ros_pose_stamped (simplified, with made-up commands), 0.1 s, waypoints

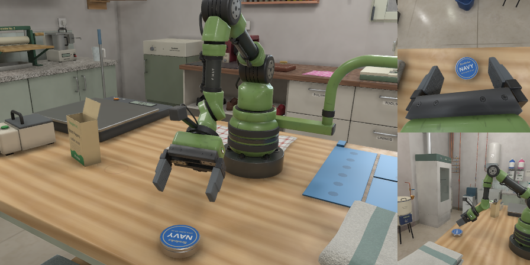R 387 12 971, 78 10 -62, 12 -99 0, 94. Camera 874 310 1271, -83 -46 -32, -48 87 0
pose: {position: {x: 0.3870, y: 0.0120, z: 0.9710}, orientation: {x: -0.898, y: -0.056, z: -0.436, w: 0.027}}
gripper: {position: 0.0935}

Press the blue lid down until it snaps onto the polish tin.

pose: {position: {x: 0.3858, y: 0.0118, z: 0.9728}, orientation: {x: -0.896, y: -0.056, z: -0.439, w: 0.026}}
